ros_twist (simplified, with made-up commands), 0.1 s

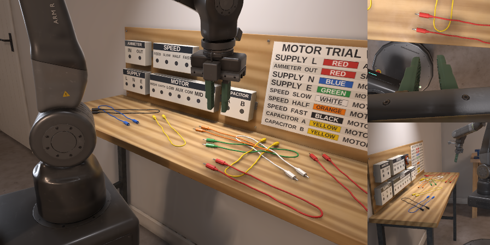R 374 -115 1022, 19 9 -98, 45 -89 0, 24. Base. Camera -32 -545 1187, 55 76 -34, 82 -57 5

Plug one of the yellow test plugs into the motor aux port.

twist: {linear: {x: 0.061, y: 0.232, z: -0.038}, angular: {x: 0.11, y: -0.18, z: 0.43}}
gripper: {position: 0.024}
cmd_vel: {linear: {x: 0.000, y: 0.000}, angular: {z: 0.00}}
